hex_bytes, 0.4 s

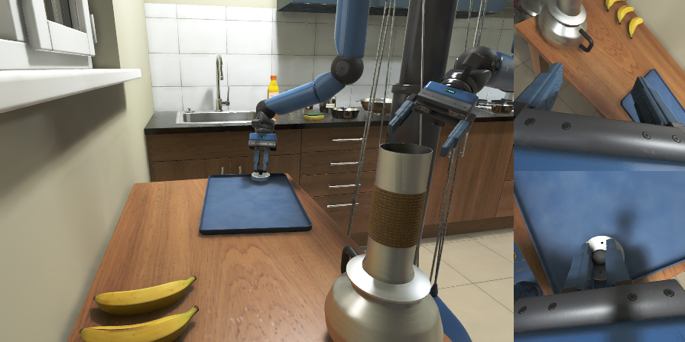R 14 333 1066, -9 83 -55, -99 0 17, 20. L 311 126 610, -67 59 -45, -69 -27 67, 94. Camera 387, 0 31 95, 100 0 0

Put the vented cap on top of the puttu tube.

B8F8A966485F800758E43800800800800800800000
